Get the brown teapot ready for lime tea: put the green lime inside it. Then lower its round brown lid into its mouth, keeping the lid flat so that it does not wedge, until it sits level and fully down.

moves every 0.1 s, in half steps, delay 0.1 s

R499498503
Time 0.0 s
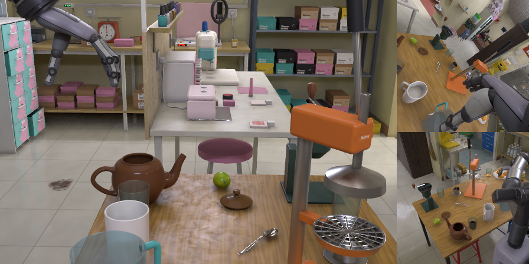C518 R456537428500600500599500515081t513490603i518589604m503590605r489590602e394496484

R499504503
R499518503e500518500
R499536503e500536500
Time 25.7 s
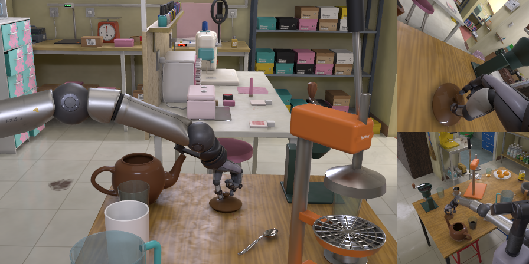C518 R519628517500600500580500560010t513524604i512556605m506536562r492534555e432563491

Rt500503500
Rt500503500i500496500
Rt500501500i500499500
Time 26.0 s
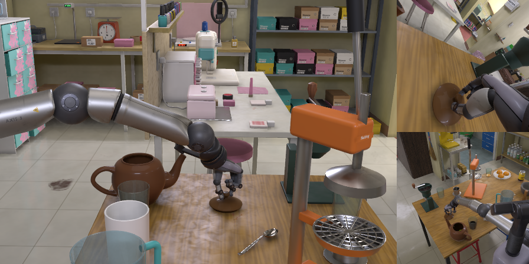C518 R519628517500600500580500560008t513525604i513554605m506536562r492534555e432563491

Rt501505499i501495499m500500499r500500499
Rt501508497i502492497m500500497r500500497
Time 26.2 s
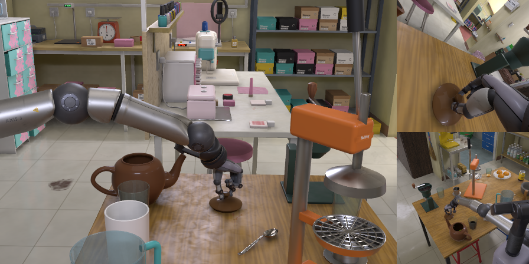C518 R519628517500600500580500560008t513525604i513554605m506536562r492534555e432563491

hold
Rt500509498i501491498m500500497
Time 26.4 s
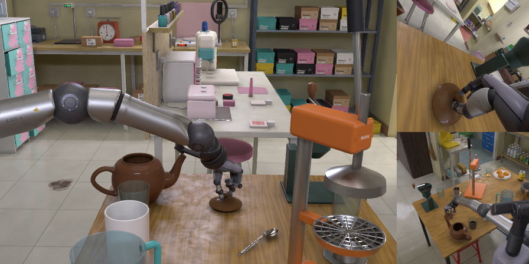C518 R519629517500600500580500560007t513526604i514553605m506537559r492534553e432563491

Rm500500497r500500498
Rt501509498r500500498
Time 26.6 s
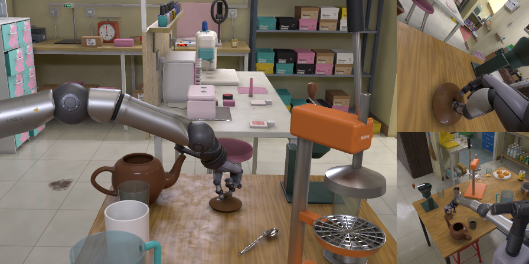C518 R519628517500600500580500560007t512526604i513553605m506537558r492534552e432563491

Rm500500497r500500498
hold
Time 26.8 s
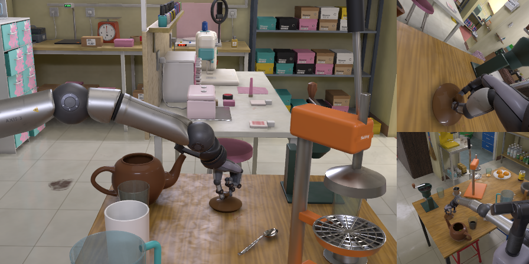C518 R519628517500600500580500560007t512526604i513553605m506537557r492534551e432563491

Rm500500497r500500498
R498494501
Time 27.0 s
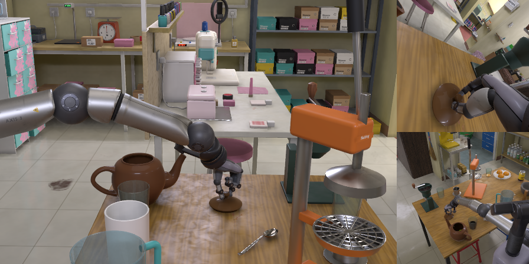C518 R519628517500600500580500560007t513526604i513553605m506537555r492534550e432563491

R498478501
R498458501500498500500m500501499r500501498
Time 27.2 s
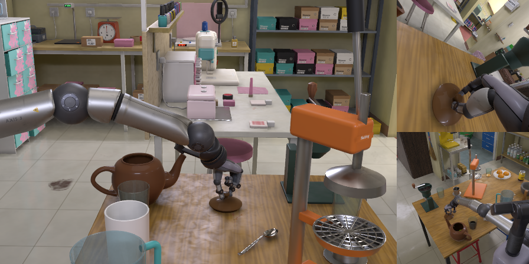C518 R519628517500600500580500560007t513526604i513553605m506537554r492534549e432562491

R496426502e491462496
R494404501500496500500e488454495
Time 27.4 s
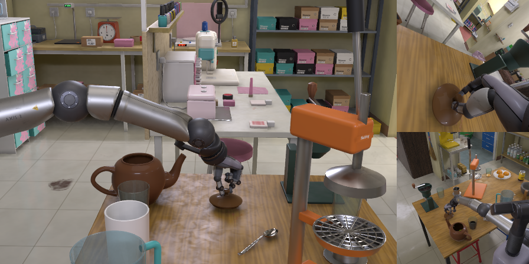C518 R519623517500600500579500561007t513526604i513553605m506537553r492535548e431560491

R492384502500496500500e486446494
R488378502500492500500e482448496
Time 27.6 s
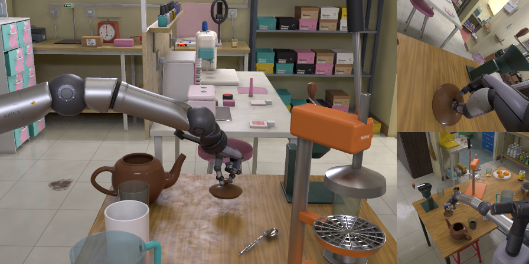C518 R519614517500600500579500562007t513526604i513553605m506538553r492535547e430556490

R479376504500492500500e478442498
R467382506500490500500e470436500
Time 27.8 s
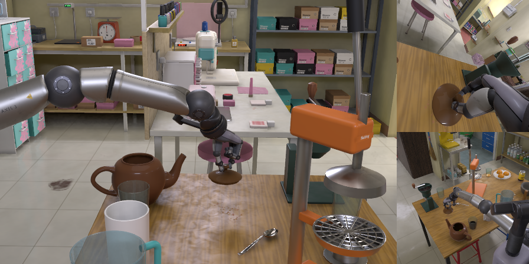C518 R518604517500600500577500564007t513526604i513553605m506538553r492535547e429551490

R443400512500490500500i501491497r500501500
R420420515500490500500
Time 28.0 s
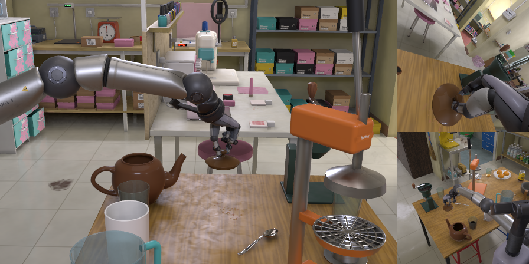C518 R515595518500600500575500566007t513526604i513553605m506538553r492535547e425545490

R397448518500490500500
R384472520500490500500
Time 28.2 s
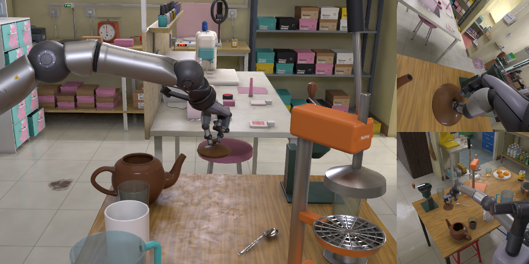C518 R507590519500600500574500568007t513526604i513553605m506538553r492536547e419536492

R378490521500490500500e407410508
R375500520498490501500
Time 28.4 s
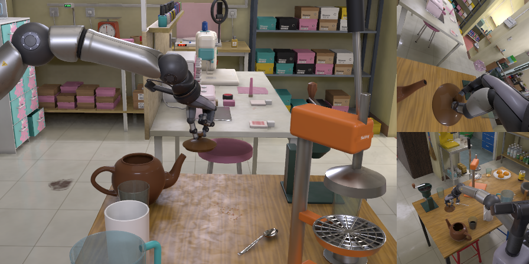C518 R497589520501600500572499570007t513526604i513553605m506538553r492536547e411528493

R375504520498490501500
R375504520499490503500e416440481
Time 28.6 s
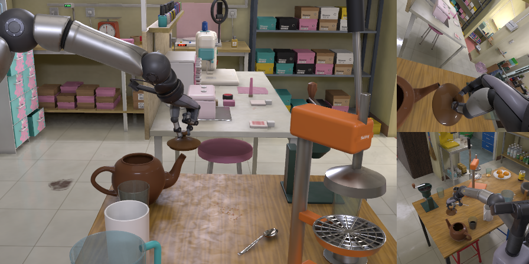C518 R487589522501600500570499572007t513526604i513553605m506538553r492536547e403522493

R378504521501490502500e420446472
R384504520501490502500e423454470
